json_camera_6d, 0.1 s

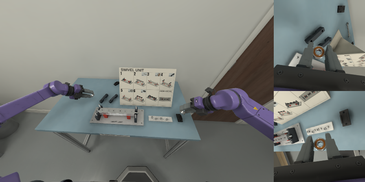R 276 106 529, -42 36 84, 86 45 24, 31. L -350 23 686, 52 17 84, 65 -72 -25, 31. Base. Camera 1481, 0 -71 -71
{"right": {"position": [0.276, 0.106, 0.529], "rotation": [0.287, -0.820, 0.496, 0.863, 0.446, 0.238], "gripper": 0.031}, "left": {"position": [-0.350, 0.023, 0.686], "rotation": [-0.559, -0.671, 0.488, 0.646, -0.721, -0.252], "gripper": 0.031}, "base": [0.000, 0.000, 0.000]}

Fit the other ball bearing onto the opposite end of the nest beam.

{"right": {"position": [0.207, 0.105, 0.556], "rotation": [0.606, -0.423, 0.674, 0.604, 0.795, -0.043], "gripper": 0.000}, "left": {"position": [-0.368, 0.091, 0.666], "rotation": [-0.723, -0.151, 0.674, 0.294, -0.950, 0.102], "gripper": 0.000}, "base": [0.000, 0.000, 0.000]}
